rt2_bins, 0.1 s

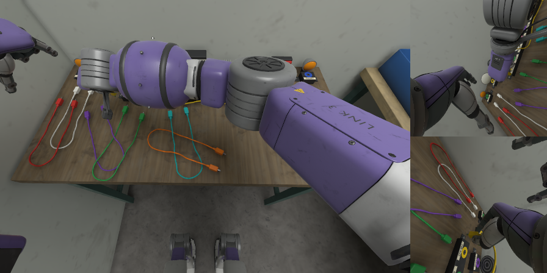R 531 293 90, 55 -5 -84, 19 98 6, 1, tips 17 35 124, 17 59 124, 7 45 63, -10 43 56. L 464 383 221, 26 40 -88, -90 44 -7, 72, tips 15 12 123, 15 -105 124, 6 -44 75, -10 -40 67. Base. Head 0 62. Camera 155 0 483, 47 0 -88, 0 -100 0

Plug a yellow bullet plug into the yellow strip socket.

0 135 124 124 123 122 138 255 128 128 128 128 128 128 128 128 128 128 128 128 128 128 128 128 128 128 65 128 128 128 128 128 128 128 128 128 128 128 128 128 128 128 128 128
